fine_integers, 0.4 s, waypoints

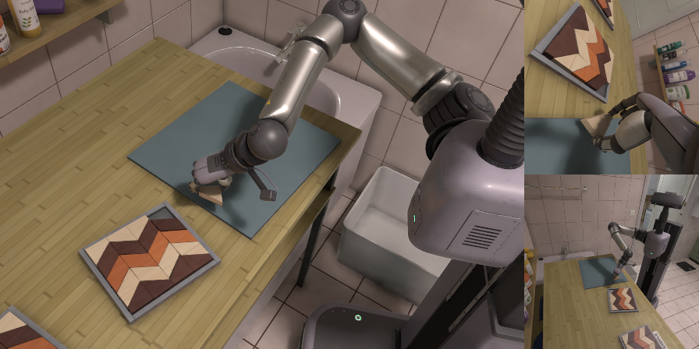R 507 -38 867, 11 -29 -95, 94 34 0, 25, tips 13 12 104, 13 63 105, 6 36 54, -8 34 49. Base. Camera 350 564 1618, 6 -66 -75, -98 -18 8
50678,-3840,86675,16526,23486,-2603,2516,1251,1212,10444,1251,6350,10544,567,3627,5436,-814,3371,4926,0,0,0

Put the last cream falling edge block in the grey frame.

58678,276,85622,10444,26358,-1364,1020,1351,2433,10256,1373,5148,10347,567,3727,5336,-814,3471,4726,-1,-4,0
